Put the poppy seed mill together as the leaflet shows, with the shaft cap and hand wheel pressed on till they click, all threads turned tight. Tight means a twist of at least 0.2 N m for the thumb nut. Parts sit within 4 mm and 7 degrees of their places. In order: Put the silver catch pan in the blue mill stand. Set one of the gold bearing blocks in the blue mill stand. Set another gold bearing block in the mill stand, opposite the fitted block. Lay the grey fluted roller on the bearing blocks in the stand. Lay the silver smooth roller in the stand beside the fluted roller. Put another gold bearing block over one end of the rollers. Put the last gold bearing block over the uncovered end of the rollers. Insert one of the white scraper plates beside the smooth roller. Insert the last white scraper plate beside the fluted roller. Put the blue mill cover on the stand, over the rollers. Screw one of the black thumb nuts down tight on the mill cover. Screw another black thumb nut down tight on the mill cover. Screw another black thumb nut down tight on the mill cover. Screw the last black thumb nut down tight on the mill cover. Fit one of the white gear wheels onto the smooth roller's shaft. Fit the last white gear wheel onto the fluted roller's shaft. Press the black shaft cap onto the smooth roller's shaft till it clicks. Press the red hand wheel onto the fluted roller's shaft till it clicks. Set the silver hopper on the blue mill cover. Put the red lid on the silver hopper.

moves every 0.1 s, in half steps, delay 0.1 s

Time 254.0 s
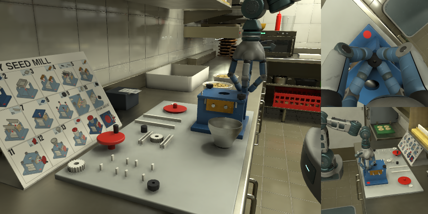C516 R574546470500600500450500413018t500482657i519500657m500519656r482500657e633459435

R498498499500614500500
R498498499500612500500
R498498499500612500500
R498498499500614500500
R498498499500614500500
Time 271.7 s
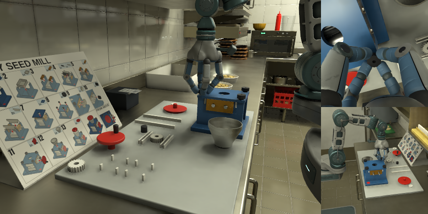C516 R533545458500600500402500522019t500481656i518500657m500519657r480500657e600460438

R498502499500618500500i472504483r528504483
R498500499500616500500i472504483r528504483e497500501
R497500501500616500500i472504482r528504483
R497500501499618502500i472504483r528504483
R497502501499618502500i472504482r528504483
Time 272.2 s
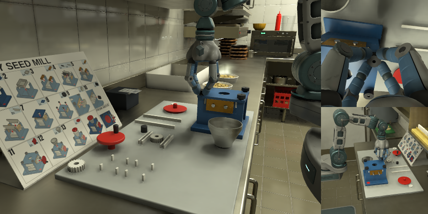C516 R533545458500600500463500593019t500481656i518500657m500519657r480500657e599460438

R497500501500616500500i472504483r528504483
R497500501500616500500i472504482r528504483
R499500502500618500500t500515492i472504482r528504483
R499500502500618500500i472504482r528504483e499500497
R499500502500618500500i472504482r528504483
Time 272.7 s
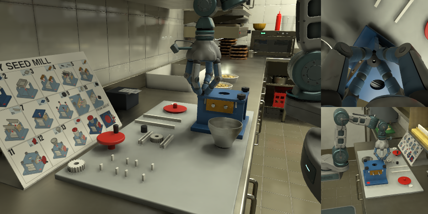C516 R533545458500600500573500569019t500481656i518500657m500519657r480500657e598459436

R499500502502618501500i472504483r528504483
R500500500502592501500i472504483r528504483
R500500500500544500500i472504483r528504483
R497500501500512500500i472504483r528504483
Ri472504483r528504483
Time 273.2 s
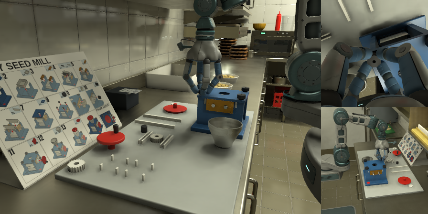C516 R533545458500600500600500502019t500481656i518500657m500519657r480500657e598459434

Ri472504483r528504483
Rt500508496i485502492m500488494r515502492
Rt500501500i499500500m500501500r499500500
Rt500498500i502500500m500502500r498500500
Rt500496500i504500500m500504500r496500500
Rt500496500
hold
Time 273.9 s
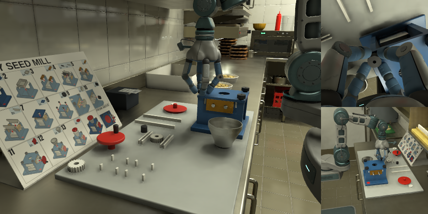C516 R533545458500600500600500501026t500478657i521500657m500523657r476500657e597459434

Rt500499500
Ri503500500m500501500
R502500501500474500500t500499500i504500500
R501500498500426500500m500501500r499500500
R499500497500392500500t500498500m500501500
R499500497500382500500t500498500
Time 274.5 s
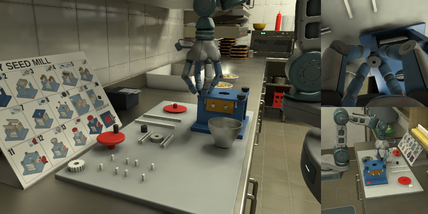C516 R533545458500600500597500525030t500476657i525500657m500525657r475500657e598459434

R500500500500382500500
R500500500500382500500t500499501e506502513
R501500498500380500500
R503500499500380500500
R500500500500382500500
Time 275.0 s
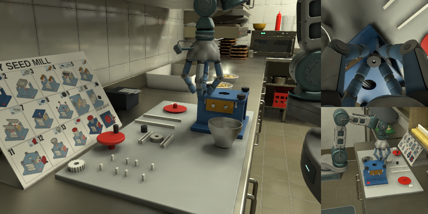C516 R533545458500600500522500598033t500474657i526500657m500525657r474500657e599459437

R500500500500382500500
R501500498498380499500
R501500498500380500500
R500500500500382500500
R502500501500382500500
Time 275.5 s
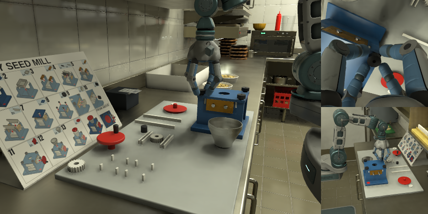C516 R533545458500600500416500555033t500474658i526500657m500525657r474500657e600460438

R502500501501380498500
R500500500500380500500
R500500500500382500500
R500500500500382500500
R500500500500380500500
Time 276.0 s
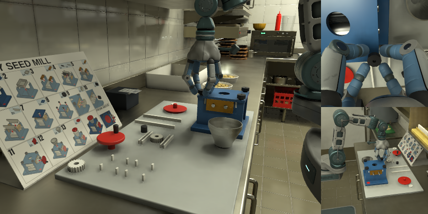C516 R533545458500600500413500451033t500474658i526500657m500525657r474500657e600460439

R500500500502380501500e505506508
R500500500502382501500
R502500501500382500500
R497500501500380500500
R497500501500380500500
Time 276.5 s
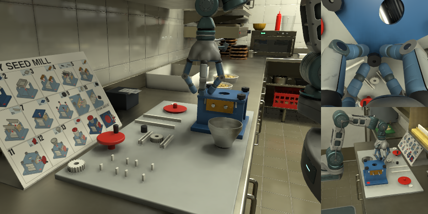C516 R533546458500600500505500400033t500474658i526500657m500525657r474500657e600461440

R500498500500408500500
R500500500500454500500
hold
hold
hold
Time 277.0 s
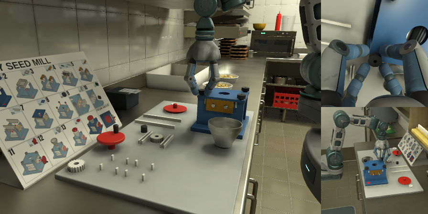C516 R533545458500600500556500417033t500474658i526500657m500525657r474500657e600461440

Rt500506500i495500500m500496500r504500500
hold
Rm500496500r504500500
Rt500506500i495500500m500496500r504500500
Rt500501500i501500500m500501500r504500500
Rt500502499i499500500m500499500r501500500
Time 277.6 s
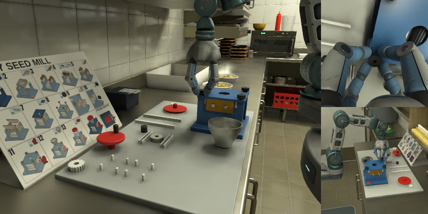C516 R533545458500600500555500417025t500479658i522500658m500523658r479500658e600461440

R501500498t500508496i489500495m500489495r510500495
Rt500513493i480500490m500480490r517500491
R500500500500526500500t500512494i482500491m500483491r516500492
R500498500500574500500t500513494i481500490m500481491r517500491
R500498500502608501500t500514493i479500489m500479489r520500489
R501498498500618500500t500516492i476500487m500477487r522500487
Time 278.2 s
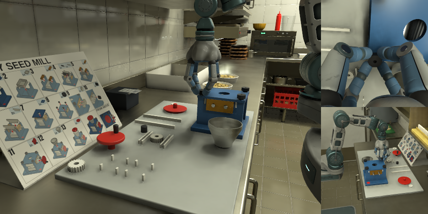C516 R533546458500600500523500403021t500481657i520500657m500521657r480500657e600461440

R501498498500620500500t500517491i474500485m500474485r524500486
R500498500500620500500
R498498499500620500500e499502502
R498498499500620500500
R498498499500620500500
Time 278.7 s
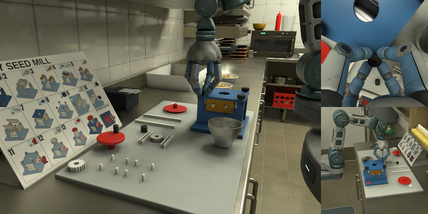C516 R533546458500600500424500436020t500481657i520500657m500520657r481500656e600460440

R498498499500620500500
R498498499500618500500
R498498499499618502500
R497498501499620502500
R497498501500620500500
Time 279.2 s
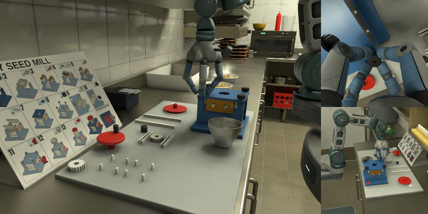C516 R533546458500600500408500539020t500481657i519500657m500520657r481500656e600460438

R497498501500620500500e500500500
R499498502500620500500
R499498502500620500500
R499498502500620500500
R499498502502620501500
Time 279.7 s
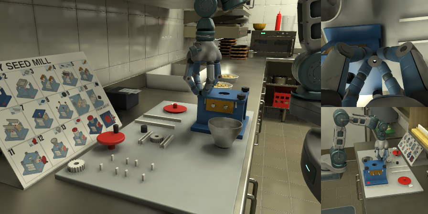C516 R533546458500600500483500598020t500481657i519500657m500520657r480500656e599460438

R499498502502620501500
R499498502500620500500
R499498502500620500500e499500497
R499498502500620500500
R500498500500620500500
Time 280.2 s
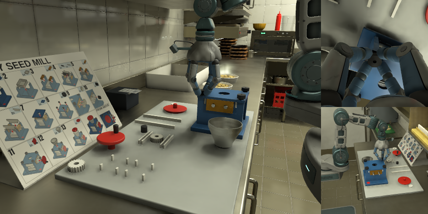C516 R533546458500600500586500551020t500481657i519500657m500520657r480500656e598459436

R500498500500594500500
R500498500502546501500
hold
R500498500500500500500
hold
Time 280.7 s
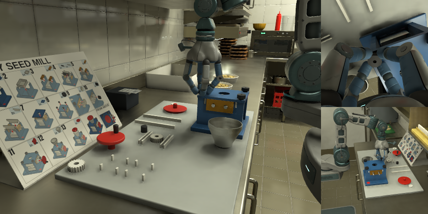C516 R533546458500600500600500499020t500481657i519500657m500520657r481500656e598459434

hold
Rt500509496i487500494m500487494r513500494
Rt500501500i501500500m500501500r500500499
Rt500498500i502500500m500502500r498500500
Rt500496500i504500500m500504500r496500500
Rr497500500
Rt500497500
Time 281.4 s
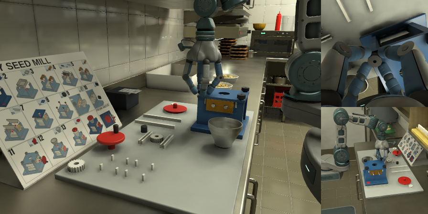C516 R533546458500600500600500499028t500477657i523500657m500524657r476500657e598459434

Rt500497500i502500500
Ri502500500m500501500r499500500
R500500500500474500500r499500500
R500500500500428500500t500499500
R500498500500394500500
R502498501500382500500
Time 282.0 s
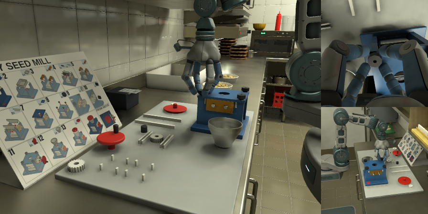C516 R533545458500600500590500543032t500474657i526500657m500525657r475500657e598459435

R502500501500380500500r499500500
R500502500500380500500
R500500500500380500500
R500500500500380500500e506502513
R500500500500380500500
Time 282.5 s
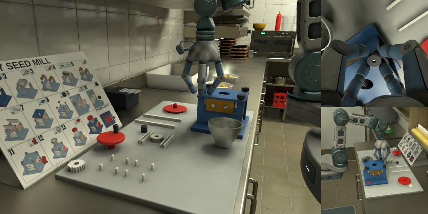C516 R533545458500600500512500599032t500474657i526500657m500525657r474500657e599459436

R500500500500380500500
R500500500500382500500
R500500500500382500500
R502500501500380500500
R500500500500380500500
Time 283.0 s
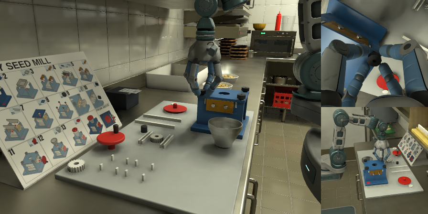C516 R533546458500600500411500546032t500474657i526500657m500525657r474500657e600460439

R498500499500380500500
R500500500500380500500
R500500500500380500500
R500498500501382498500
R500500500503382499500
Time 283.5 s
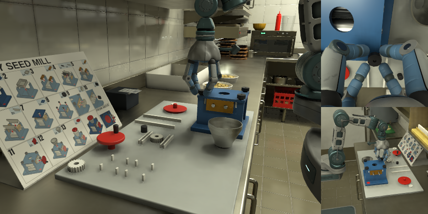C516 R533545458500600500419500442032t500474657i526500657m500525657r474500657e600460439

R500500500500380500500
R500500500500380500500
R498500499500380500500
R501500498500380500500e506506506
R500500500500382500500
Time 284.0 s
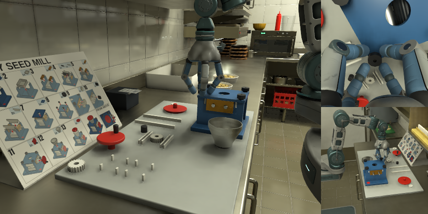C516 R533546458500600500516500401032t500474657i526500657m500525657r474500657e600461440

R502500501500408500500
R498500499500454500500
hold
hold
hold
